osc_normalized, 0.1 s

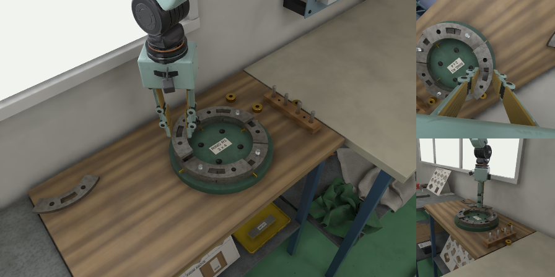R 217 -787 912, 1 0 -100, 69 -73 0, 41. Base. Camera 554 -224 1585, -41 -53 -74, -76 65 -5

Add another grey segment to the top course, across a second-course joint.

[0.000, 0.000, 0.000, 0.000, 0.000, 0.000, 0.65, 0.000, 0.000, 0.000]
